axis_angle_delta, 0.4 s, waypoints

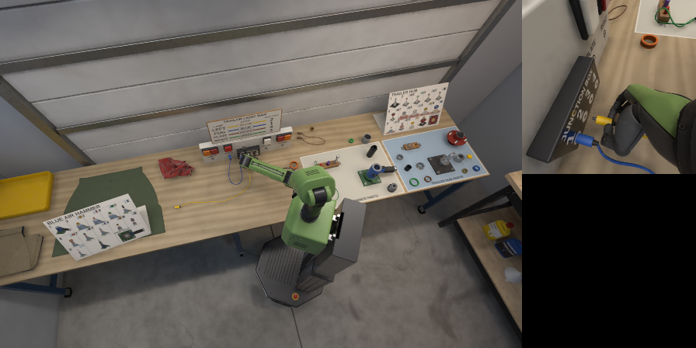R 480 -437 33, 57 -20 -79, -78 -42 -46, 3, tips 17 34 107, 19 57 108, 6 46 62, -10 43 56. Base. Camera 115 382 1600, 14 -44 -89, -95 -32 0

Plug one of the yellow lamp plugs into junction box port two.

position: 0.8 -1.2 0.1; rotation: -0.52 0.85 0.00 0.5; gripper: 0.0; thumb: 0.1 0.9 -0.4; index: 0.1 -0.9 -0.5; middle: 0.0 0.0 0.0; ring: 0.0 -0.1 0.1
